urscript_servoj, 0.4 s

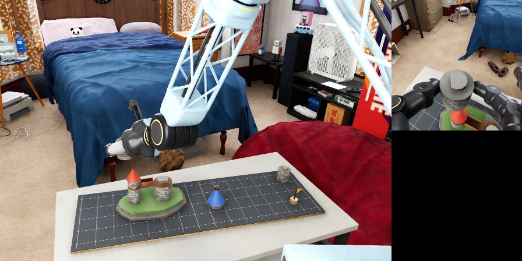R joints -48 35 4 121 20 -37 77, 589 580 247, 67 54 -51, 63 -77 2, 47, tips 0 -36 176, 30 97 176, 0 34 178, -30 96 176. Torso joints 564. Camera -224 386 706, 89 -1 -45, 0 -100 2
servoj([-0.8371, 0.6081, 0.0715, 2.1088, 0.3558, -0.6414, 1.3412])
rq_move(177)
set_thumb([0.000, -0.036, 0.176])
set_index([0.030, 0.097, 0.176])
set_middle([0.000, 0.034, 0.178])
set_ring([-0.030, 0.096, 0.176])
set_torso([0.564])

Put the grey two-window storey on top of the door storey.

servoj([-0.5546, 0.6011, 0.2176, 2.1452, -0.1894, -0.6194, 1.5066])
rq_move(202)
set_thumb([0.000, -0.028, 0.174])
set_middle([0.000, 0.021, 0.176])
set_torso([0.563])
